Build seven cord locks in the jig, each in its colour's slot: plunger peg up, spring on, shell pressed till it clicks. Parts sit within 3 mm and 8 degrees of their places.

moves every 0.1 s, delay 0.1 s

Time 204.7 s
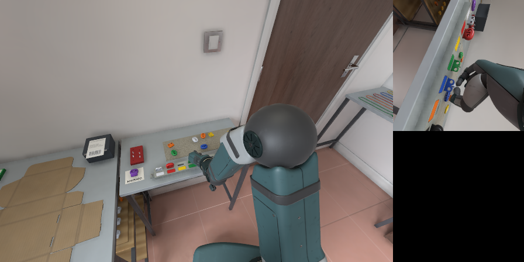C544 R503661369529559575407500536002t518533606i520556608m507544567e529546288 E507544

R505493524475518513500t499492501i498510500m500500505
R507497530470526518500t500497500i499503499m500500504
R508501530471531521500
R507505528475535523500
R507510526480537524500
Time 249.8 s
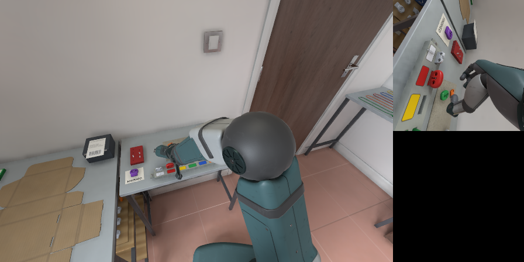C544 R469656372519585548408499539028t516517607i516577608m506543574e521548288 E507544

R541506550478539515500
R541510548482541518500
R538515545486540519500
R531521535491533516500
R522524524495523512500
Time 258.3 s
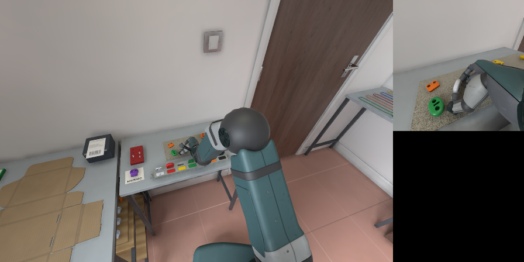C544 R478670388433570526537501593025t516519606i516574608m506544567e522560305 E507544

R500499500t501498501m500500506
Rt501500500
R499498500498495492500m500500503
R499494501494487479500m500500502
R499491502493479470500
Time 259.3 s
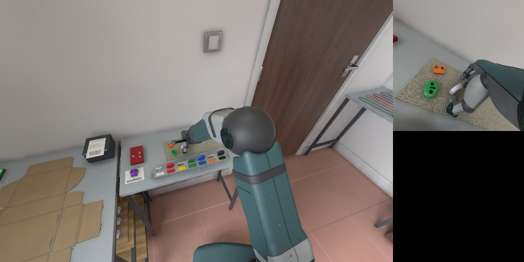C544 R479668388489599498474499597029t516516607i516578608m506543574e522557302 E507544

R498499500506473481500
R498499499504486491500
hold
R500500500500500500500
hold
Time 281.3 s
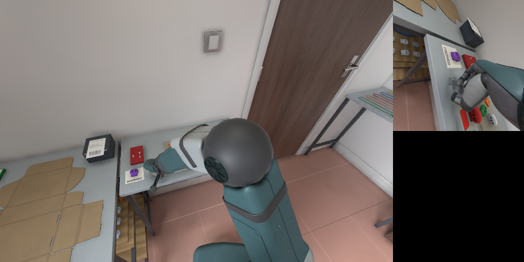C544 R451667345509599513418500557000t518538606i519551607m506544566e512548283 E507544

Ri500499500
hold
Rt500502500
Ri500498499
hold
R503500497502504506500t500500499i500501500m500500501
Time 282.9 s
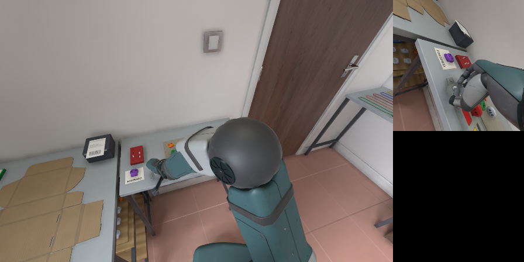C544 R452667345498599514425489566007t518531606i518563607m506543574e514548283 E507544

R500506501t500500499i500499500
Rt500502499i500497499m500500497
Rt500501500i500499500m499500500
Rt500500501m500500501
Rt500501501i500499501
Rt500504501i501495500
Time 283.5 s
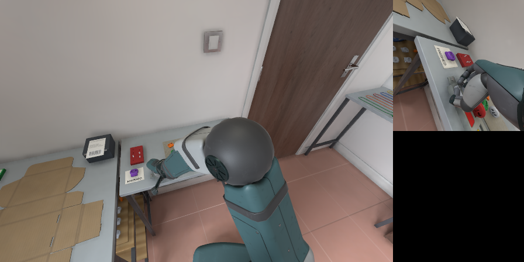C544 R452669346498599513425490566005t518532606i518561608m506543574e513548284 E507544

hold
Rt500504500i501495500
Ri500495500
Ri500495500
Rt500498500i500499500
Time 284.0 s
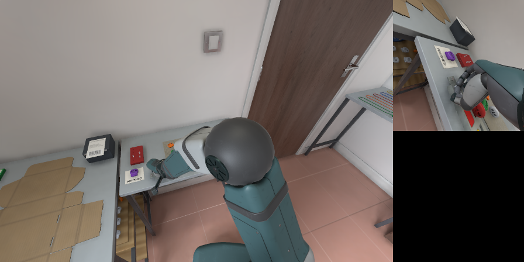C544 R452669346498599513425490566000t518537606i519554608m506543575e513548284 E507544

Rt500500499i501498498m500500498
Rm500500497
Rt500503499i500497499m500500497
Rm500500497
Rm500500497
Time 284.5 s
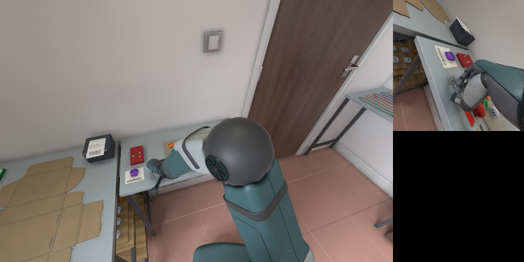C544 R452669346498599513425490566000t518537606i519553607m507543572e513548284 E507544

Rm500500497
Rm500500497
R500501500i501497498m500500497
hold
hold
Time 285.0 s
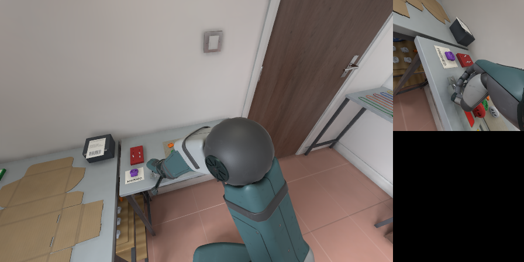C544 R452668346498599513425490566000t518537606i519553608m507544567e513548284 E507544

R500498500
R500495500
hold
hold
hold
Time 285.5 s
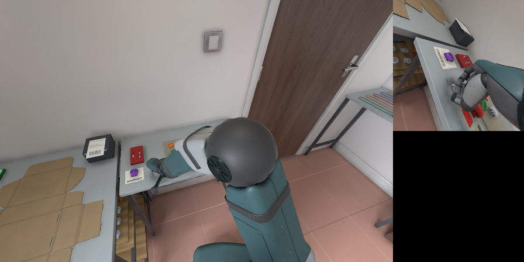C544 R452667346498599513425490566000t518537606i520552608m507544566e513548283 E507544

R500494500
R502488502499502501500
R509484510496509504500
R517484520492517507500
R525489529489525510500
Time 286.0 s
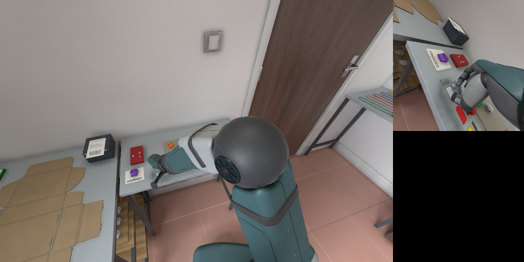C544 R455662349494600508435490576000t518537606i520552608m507544566e517546282 E507544

R529493534489529513500
R532497536490530515500
R533500537492530515500
R533502537493529516500
R533505536495527516500
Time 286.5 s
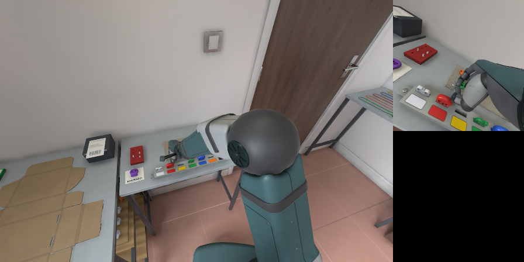C544 R469660367469595500486496599000t518537606i520552608m507544566e522547288 E507544

R533507536498525516500
R532510536499524516500
R530515534501521515500
R528519530502518513500
R520519520502512508500
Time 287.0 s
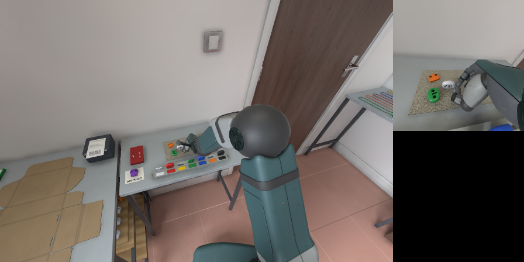C544 R483666386446583515527500596000t518537606i520552608m507544566e525554300 E507544

R511516511501506504500
R505512504
R502509501
R501505500
hold
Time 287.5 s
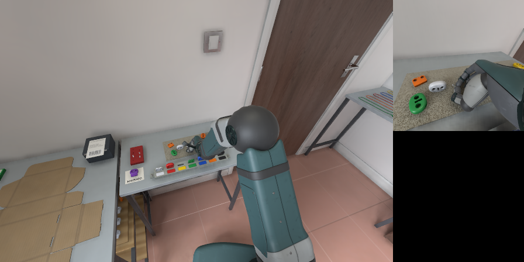C544 R486672389444581519532500595000t518537606i520552608m507544566e525558305 E507544

hold
hold
Rt500501499i500498499
Rt500501500i500499500
Rt500498500i500502500
Rt500495500i500505500
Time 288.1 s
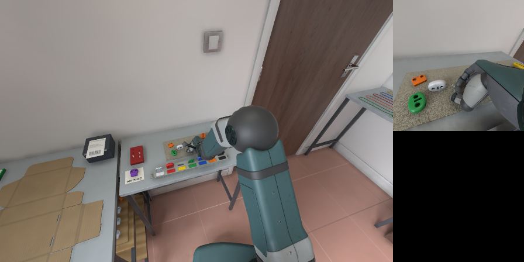C544 R486672389444581519532500595000t518537606i519552608m507544566e525558305 E507544

Rt500491500i499512500m500500502
Rt500494501m500500505
Rt500497500i498507500m500500506
Rm500500505
hold
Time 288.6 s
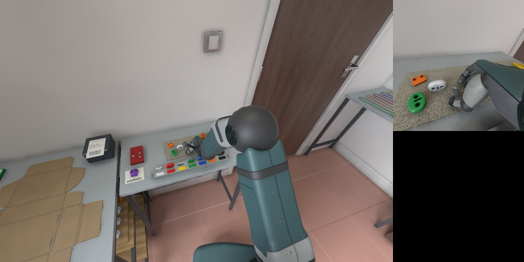C544 R486672389444581519532500595009t517529606i518564608m507543572e525558305 E507544

Rm500500502
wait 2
R497501500501502504500
R494501500503503507500
R495501500502502505500
hold
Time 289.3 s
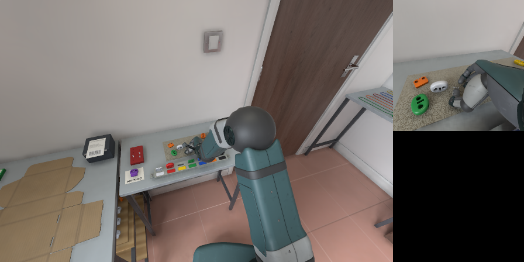C544 R484672389440577522535500594009t518530606i518564608m507543574e524559305 E507544

hold
hold
Rt500505500i500495500
hold
hold
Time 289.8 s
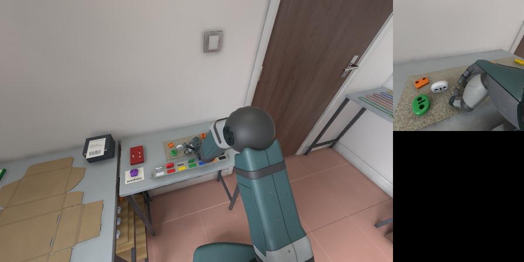C544 R484672389440577522535500594006t518531606i518562608m507543574e524559305 E507544

Ri501495500
Ri501495500
Rt500499500
Rt500496500i500495500
Ri500495500
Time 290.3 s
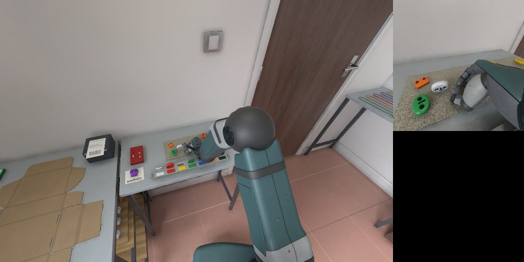C544 R484672389440577522535500594000t518534606i519556608m507543574e524559305 E507544

Rt500501500i500500499
Rt500505499i500499498m500500498
R500497500t500504500i500498500m499500500
R500493500t500504500
R500492499t500504501
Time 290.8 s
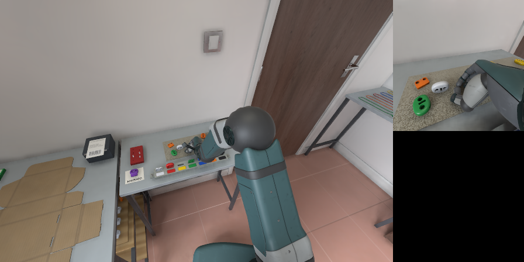C544 R484671389440577522535500594000t518536606i519552608m506543573e524558305 E507544

R500495499
Rt500504500
Rt500505500
Rt500501499i500498499
R500500498t500499499i500499499
R500499494t500495500i500504499
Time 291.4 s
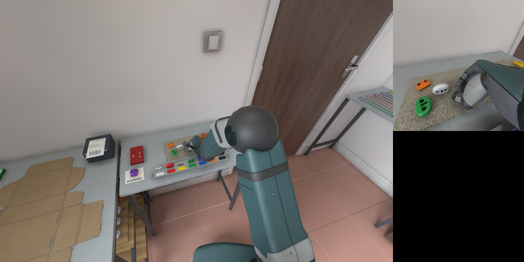C544 R484670388440577522535500594000t517539607i519552608m506543574e524557304 E507544

R499498493t500492500i499510500
Rt500491501i498512500
Rt500493501
R500500500t500496500
hold
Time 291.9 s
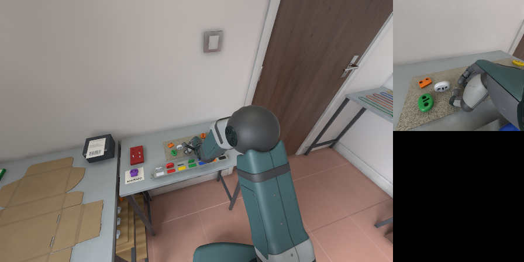C544 R484669386440577522534500594008t517530607i518564608m506543574e524556303 E507544

R502501501501498497500t500501499i500499500
R505503505501493490500
R506505507501492488500
R503507504501495492500
R501507501
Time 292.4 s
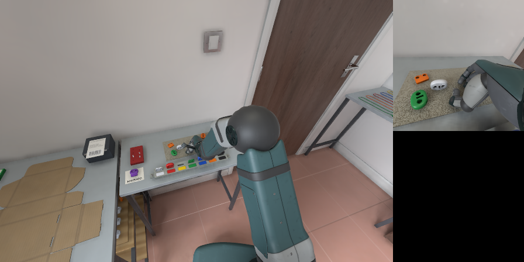C544 R486671388448583519526495596008t517530606i518563608m506543574e525557304 E507544

hold
hold
hold
Rt500504501i501495500
R500501500500500500500
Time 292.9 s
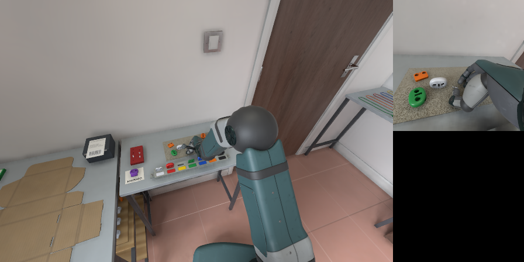C544 R486672388449584518526494597007t518531606i518563608m506543574e525558305 E507544

Ri501495500
Rt499503500i500495500
Ri500495500
Rt499502500i500495500
Rt499497500i501495499
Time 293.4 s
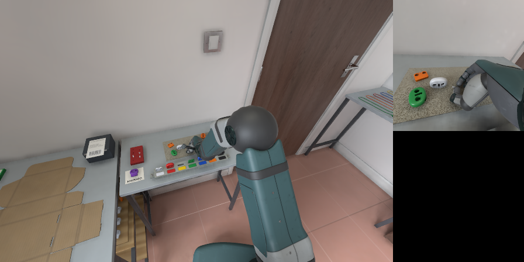C544 R486672388449584518525494597000t518536606i519556608m506543574e525558305 E507544

Rt499500499i500497498
Rt500502499i501497498m501500497
hold
Ri500499500m500500497
Rm500500497
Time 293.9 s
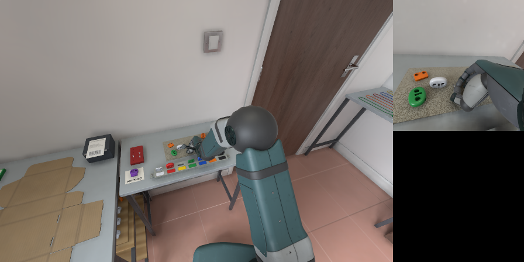C544 R486672388449584518526495597000t518536606i520552607m507543571e525558305 E507544

Rt499501500
Ri500498499m500501498
hold
hold
R500496500
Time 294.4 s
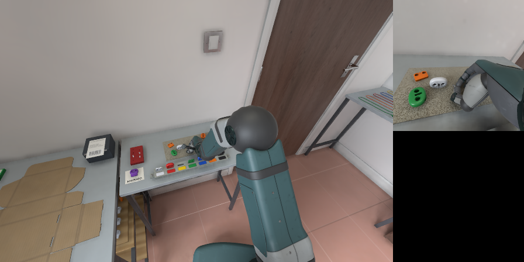C544 R486672388449584518526495597000t518536606i519552607m506544568e525558305 E507544

R500491500
R500492500t500502499
R500496500
hold
hold
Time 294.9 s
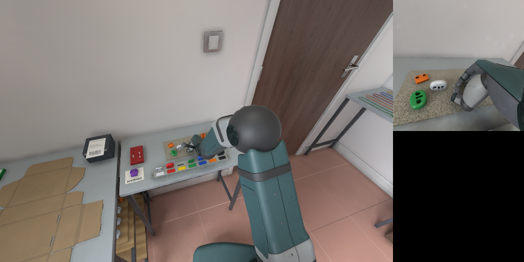C544 R486670388449584518525495597000t518536606i519552607m506544568e525556303 E507544

R500498500
R499494500500499499500
R495484495498493492500
R489476489496485484500
R482475483496474475500
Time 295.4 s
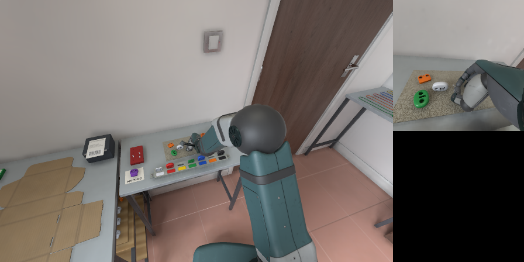C544 R484664386457590511514495599000t518536606i519552607m506544568e526552298 E507544

R478481480497465470500
R477487479501459469500
R477490478505457470500
R477493478509455473500
R476494478512455475500
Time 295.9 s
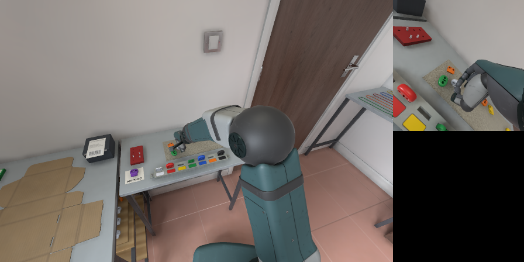C544 R476658376503600502450500587000t518536606i519552607m506544568e523549292 E507544

R476496476516454476500
R475497475519454478500
R474499472524456481500
R472500470529457484500
R471502468533461488500
